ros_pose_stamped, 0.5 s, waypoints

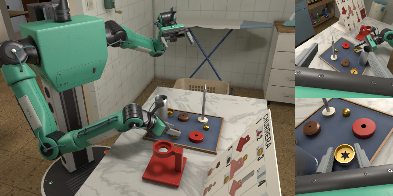R 601 150 37, 26 79 -56, 95 -31 0, 44. L 428 365 316, 81 -44 -38, -51 -85 -10, 110. Base. Camera 1165 -476 633, -67 58 -47, 67 74 -3
right_pose: {position: {x: 0.6009, y: 0.1499, z: 0.0373}, orientation: {x: -0.714, y: -0.520, z: -0.380, w: 0.274}}
right_gripper: {position: 0.0442}
left_pose: {position: {x: 0.4278, y: 0.3648, z: 0.3162}, orientation: {x: 0.793, y: -0.250, z: 0.546, w: 0.106}}
left_gripper: {position: 0.1100}
base: {forward: 0.0000, left: 0.0000, turn_left: 0.000}

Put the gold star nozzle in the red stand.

right_pose: {position: {x: 0.6024, y: 0.1216, z: 0.1073}, orientation: {x: -0.714, y: -0.519, z: -0.381, w: 0.274}}
right_gripper: {position: 0.0345}
left_pose: {position: {x: 0.4279, y: 0.3642, z: 0.3163}, orientation: {x: 0.793, y: -0.250, z: 0.546, w: 0.106}}
base: {forward: -0.0005, left: -0.0002, turn_left: 0.000}
